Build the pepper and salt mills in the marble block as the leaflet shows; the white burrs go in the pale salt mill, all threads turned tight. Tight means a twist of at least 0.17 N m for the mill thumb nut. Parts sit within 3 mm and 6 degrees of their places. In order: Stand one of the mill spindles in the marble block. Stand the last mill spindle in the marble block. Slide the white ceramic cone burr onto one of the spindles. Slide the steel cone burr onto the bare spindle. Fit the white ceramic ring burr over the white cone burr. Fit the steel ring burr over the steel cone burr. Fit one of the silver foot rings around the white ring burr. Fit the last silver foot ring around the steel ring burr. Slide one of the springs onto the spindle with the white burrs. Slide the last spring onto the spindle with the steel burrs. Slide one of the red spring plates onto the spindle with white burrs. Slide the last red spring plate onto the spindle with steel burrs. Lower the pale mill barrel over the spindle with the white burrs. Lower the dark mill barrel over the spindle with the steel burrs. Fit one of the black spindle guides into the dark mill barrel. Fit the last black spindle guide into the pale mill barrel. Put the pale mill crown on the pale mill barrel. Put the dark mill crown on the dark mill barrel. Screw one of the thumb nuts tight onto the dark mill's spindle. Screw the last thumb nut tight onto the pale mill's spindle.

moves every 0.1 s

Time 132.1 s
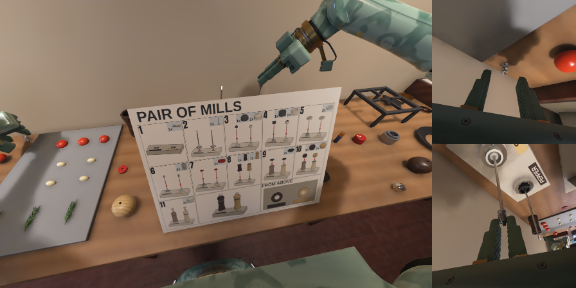C551 R532564360441580511482500402011e609533299 L326600336459580544427500432038e367540244 E491551

R500547500e504518498 L494508506500496500500
R500549500e503518498 L490511510
R500546500e502518498 L490511510
R501540499 L493508507
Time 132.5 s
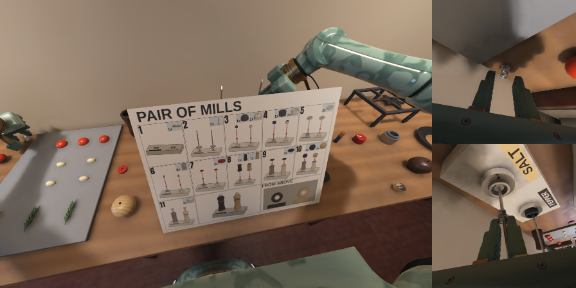C551 R532584360441580511483500402011e610541298 L322605340458580542429500429027e370542251 E491551

R501528499 L496503503
R500516500
R500506500
hold
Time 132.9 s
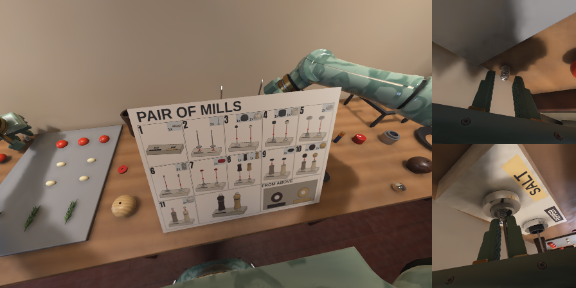C551 R532593360441580511482500402011e610545299 L321606341457580543429500429027e370543253 E491551

L500500500
L500500500500500500474
hold
hold
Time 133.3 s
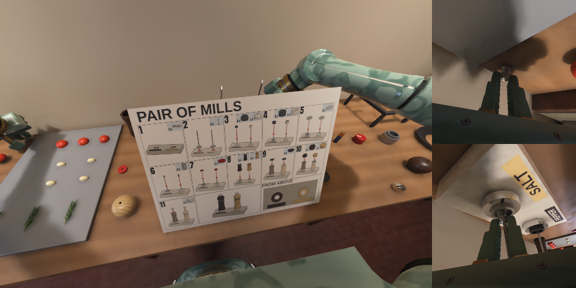C551 R532593360441580511482500402011e610545299 L321606341457580543429500429012e371543253 E491551

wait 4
R500500500500500500518
hold
hold
R500500499
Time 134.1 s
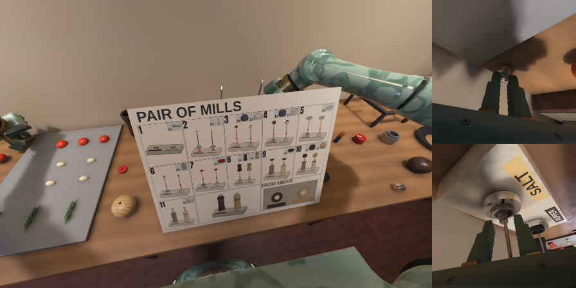C551 R532593360441580511482500402029e610545298 L321606341457580543429500429012e371543253 E491551

R501499499 L500498499
R506497498 L500492500
R511494497 L501486500
R518492496 L502480499
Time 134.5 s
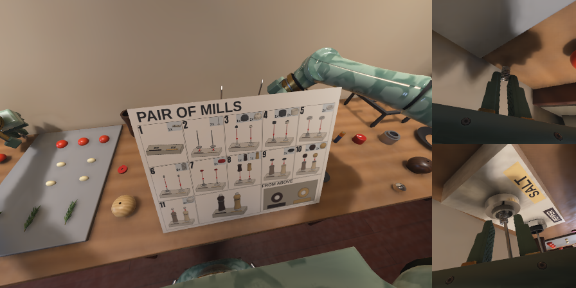C551 R535592359441580511482500402029e612544297 L322602341457580543429500429012e370542252 E491551

R523490495500501500524 L505477498500502500500
R525492494500503500500 L514480498500505500500
R526495493500505500500 L523486497500508500500
R533496490500509500500 L535488497500512500500
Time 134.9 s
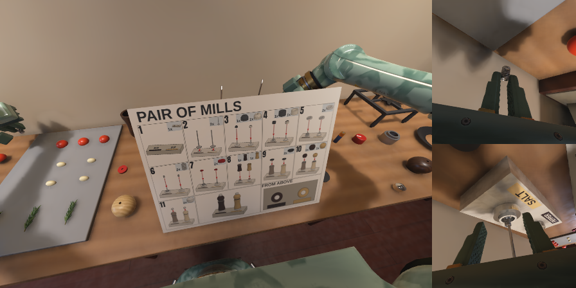C551 R546589357442580515476500403053e618543291 L329594340461580546423500436012e368539247 E491551

R541496486500512500500 L545487497500516500500e492493479
R545497481500514501500 L551486498500518499500e494493483
R545498477499516501500 L553487500500519499500e496494487
R542499473499517500500 L553487502500519500500
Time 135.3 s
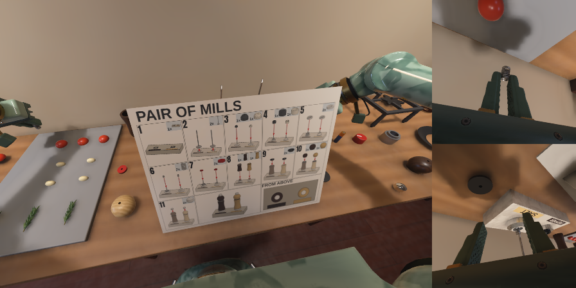C551 R566587348446580527455500411053e630541273 L351588340475579555409500459012e365536239 E491551

R538502470500517500500 L552487503499519500500
R534506470500517500500 L552486504499519499500
R531510471499517500500 L553486504500519499500
R527513474499517500500 L553487504500519500500
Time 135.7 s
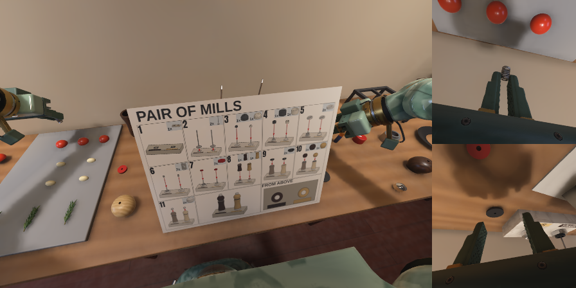C551 R581590336455580541433500426053e637538252 L373582342491580560401500485012e365535238 E491551

R524516477499517500500e504497463 L552487504500519500500
R523518478500517500500 L552486504500519499500
R522519479500517500500 L552486504500519499500e505492513
R520519480499516500500 L552486504500519500500e507492517
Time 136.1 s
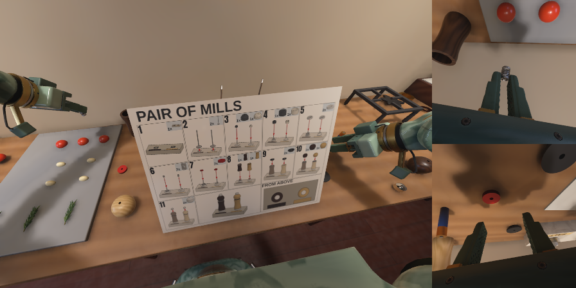C551 R589597328466580550418500443053e638536236 L393577344506580560401500510012e367532243 E491551

R518516483500514500500 L552486504500519500500e508491518
R513512487500510500500 L552487503500519500500e509492519
R507507492500506500500 L552486503500519500500
R503503497 L551486503500519500500
